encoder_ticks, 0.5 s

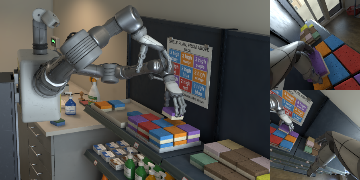R joints 143 102 -106 140 98 -77 64, 466 -315 416, 0 0 -100, 100 0 0, 104, tips 9 -10 133, 25 112 135, 7 113 135, -11 113 131. L joints 69 29 -49 88 81 -73 -15, 685 -33 138, -1 1 -100, -19 98 1, 93, tips 10 5 134, 25 -104 135, 7 -105 135, -11 -105 131. Torso joints 920. Base. Camera -84 -1800 733, 30 92 -25, 95 -30 3
3680,3213,838,3638,3161,1169,2775,104,9,-10,133,25,112,135,7,113,135,-11,113,131,2828,2377,1496,3049,2974,1222,1882,93,10,5,134,25,-104,135,7,-105,135,-11,-105,131,920,0,0,2048

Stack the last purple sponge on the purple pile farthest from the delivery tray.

3681,3210,839,3639,3162,1169,2778,104,9,-10,133,25,112,135,7,113,135,-11,113,131,2910,2229,1475,2819,2960,1258,1817,91,9,3,134,25,-105,135,7,-104,135,-11,-105,131,920,0,0,2048
